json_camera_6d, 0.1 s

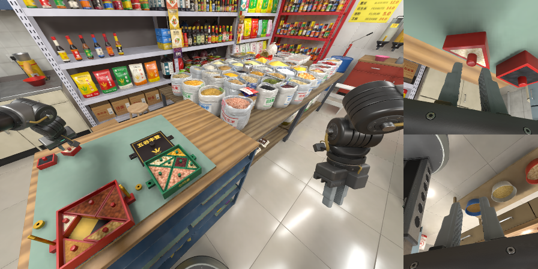R 379 192 390, 7 95 30, 98 -12 13, 24. L -693 59 687, -45 46 76, -51 57 -64, 24. Base. Camera 571, 0 -75 -66
{"right": {"position": [0.379, 0.192, 0.390], "rotation": [-0.164, -0.287, 0.944, 0.984, -0.120, 0.135], "gripper": 0.024}, "left": {"position": [-0.693, 0.059, 0.687], "rotation": [0.732, 0.681, 0.025, -0.510, 0.571, -0.644], "gripper": 0.024}, "base": [0.000, 0.000, 0.000]}

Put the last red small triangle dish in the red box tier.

{"right": {"position": [0.379, 0.192, 0.390], "rotation": [-0.164, -0.286, 0.944, 0.984, -0.120, 0.135], "gripper": 0.024}, "left": {"position": [-0.693, 0.067, 0.696], "rotation": [0.731, 0.682, 0.025, -0.511, 0.571, -0.643], "gripper": 0.024}, "base": [0.000, 0.000, 0.000]}
